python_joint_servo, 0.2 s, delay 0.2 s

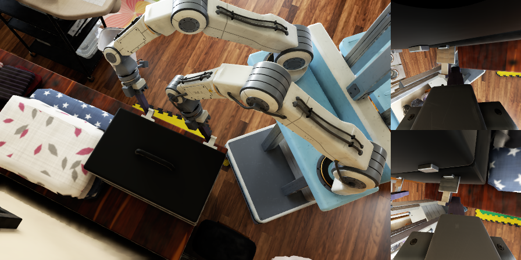R joints 22 59 77 31 68 -80, 742 -248 142, -12 56 -82, 61 -61 -50, 0. L joints -47 56 82 -7 72 94, 571 -80 144, -25 45 -86, 61 -61 -50, 0. Torso joints 909. Camera 729 206 1104, -12 -32 -94, -94 34 0
right.servo_j([0.384, 1.032, 1.340, 0.533, 1.189, -1.393])
right.gripper.move(0.000)
left.servo_j([-0.815, 0.972, 1.436, -0.130, 1.261, 1.637])
left.gripper.move(0.000)
torso.move(0.909)

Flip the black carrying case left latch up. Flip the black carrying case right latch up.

right.servo_j([0.365, 0.940, 1.362, 0.529, 1.245, -1.344])
left.servo_j([-0.791, 0.870, 1.469, -0.141, 1.330, 1.610])
